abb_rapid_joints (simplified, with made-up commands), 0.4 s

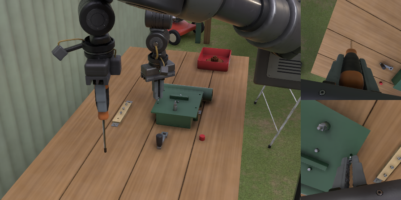R joints 99 0 -128 101 -51 3 -126, 461 -47 84, 0 0 -100, 71 71 0, 8. L joints 131 52 -128 117 -76 19 -14, 451 390 293, 0 0 -100, 30 -95 0, 29. Torso joints 803. Base. Camera 98 1060 721, 29 -82 -49, -94 -33 -1
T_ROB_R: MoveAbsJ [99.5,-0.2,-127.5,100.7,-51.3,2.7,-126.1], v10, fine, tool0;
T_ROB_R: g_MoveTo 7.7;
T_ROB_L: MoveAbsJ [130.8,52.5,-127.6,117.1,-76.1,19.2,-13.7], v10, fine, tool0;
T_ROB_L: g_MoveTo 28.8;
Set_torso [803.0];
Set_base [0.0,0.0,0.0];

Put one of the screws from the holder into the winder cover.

T_ROB_R: MoveAbsJ [98.0,-0.5,-128.2,99.7,-50.9,1.8,-126.7], v40, fine, tool0;
T_ROB_R: g_MoveTo 0.0;
T_ROB_L: MoveAbsJ [130.8,52.5,-127.6,117.2,-76.1,19.3,-13.7], v10, fine, tool0;
T_ROB_L: g_MoveTo 0.4;
